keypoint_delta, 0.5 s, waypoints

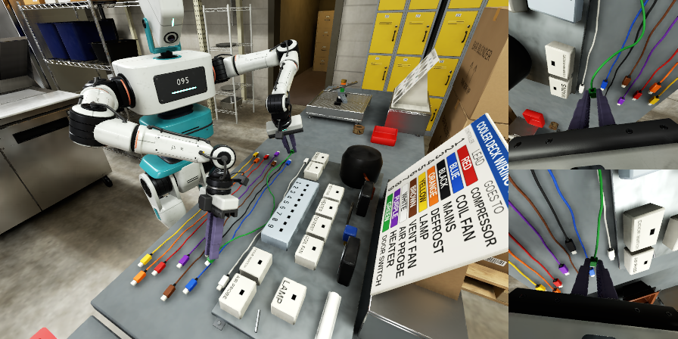R -131 542 421, -15 89 -43, 61 -26 -75, 15. L 140 495 890, 28 88 38, -96 26 12, 15. Base. Camera 599, -2 55 83, 100 3 0

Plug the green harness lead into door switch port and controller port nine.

R469455476595511526559516540 L431471401530511407498515429
